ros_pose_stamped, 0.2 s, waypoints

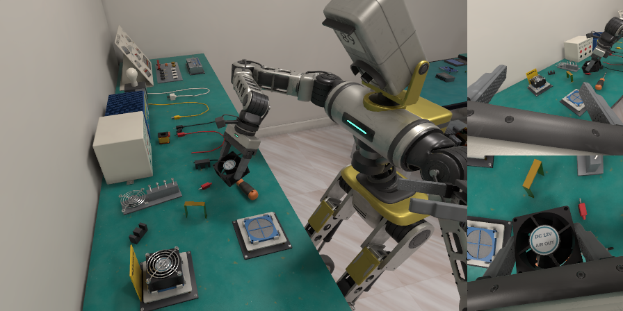R 418 -153 129, 44 8 -89, 21 -98 2, 80. L 257 286 342, 75 -66 -7, -62 -66 -42, 110. Base. Camera 649 517 694, -28 -76 -59, -93 37 -3
right_pose: {position: {x: 0.4180, y: -0.1532, z: 0.1289}, orientation: {x: -0.968, y: -0.104, z: -0.229, w: 0.014}}
right_gripper: {position: 0.0798}
left_pose: {position: {x: 0.2566, y: 0.2864, z: 0.3417}, orientation: {x: 0.612, y: -0.400, z: 0.675, w: 0.098}}
left_gripper: {position: 0.1100}
base: {forward: 0.0000, left: 0.0000, turn_left: 0.000}

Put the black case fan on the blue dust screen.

right_pose: {position: {x: 0.4007, y: -0.1183, z: 0.1276}, orientation: {x: -0.964, y: -0.074, z: -0.255, w: 0.008}}
right_gripper: {position: 0.0731}
left_pose: {position: {x: 0.2564, y: 0.2861, z: 0.3420}, orientation: {x: 0.612, y: -0.401, z: 0.675, w: 0.098}}
